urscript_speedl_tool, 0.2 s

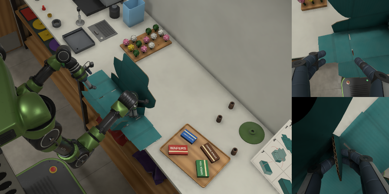R 30 1660 1078, 16 99 2, -6 3 -100, 0, tips 0 -7 144, 12 8 146, -12 9 144. L -204 1564 1210, 39 87 30, 41 12 -90, 72, tips 0 45 145, 12 -44 147, -12 -44 147. Base. Camera 1679, 4 81 58, 100 -5 0

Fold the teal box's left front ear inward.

speedl(in_tool([-0.002, 0.000, -0.002, 0.00, 0.00, 0.00]), a=5) # right
rq_move(255) # right
set_thumb([0.000, 0.000, 0.000]) # right
set_index([0.000, 0.000, 0.000]) # right
set_middle([0.000, 0.000, 0.000]) # right
speedl(in_tool([-0.222, -0.021, -0.019, 0.05, 0.13, 0.17]), a=5) # left
rq_move(108) # left
set_thumb([0.000, 0.000, 0.000]) # left
set_index([0.000, 0.000, 0.000]) # left
set_middle([0.000, 0.000, 0.000]) # left
set_base([0.000, 0.000, 0.00])
